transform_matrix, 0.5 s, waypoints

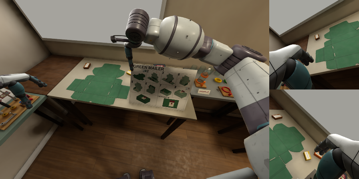R 690 -74 285, 0 0 -100, 100 0 0, 119, tips 21 -13 152, 30 130 154, 6 130 155. L 553 457 232, 0 0 -100, -100 0 0, 119, tips 21 13 152, 30 -130 154, 6 -130 154. Base. Head -10 50. Camera 175 -13 618, 63 -11 -77, -17 -98 0
right matrix: 0.000 1.000 -0.003 0.690 1.000 0.000 -0.003 -0.074 -0.003 -0.003 -1.000 0.285; gripper: 0.119; thumb: 0.021 -0.013 0.152; index: 0.030 0.130 0.154; middle: 0.006 0.130 0.155
left matrix: 0.000 -1.000 -0.001 0.553 -1.000 0.000 0.002 0.457 -0.002 0.001 -1.000 0.232; gripper: 0.119; thumb: 0.021 0.013 0.152; index: 0.030 -0.130 0.154; middle: 0.006 -0.130 0.154
base: 0.000 0.000 0.000
head: -0.174 0.874

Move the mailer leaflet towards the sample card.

right matrix: 0.101 0.991 -0.089 0.682 0.989 -0.090 0.121 -0.124 0.111 -0.100 -0.989 0.295; gripper: 0.110; thumb: 0.021 -0.006 0.153; index: 0.030 0.122 0.155; middle: 0.006 0.122 0.154
left matrix: 0.000 -1.000 0.003 0.553 -1.000 0.000 0.002 0.457 -0.002 -0.003 -1.000 0.235
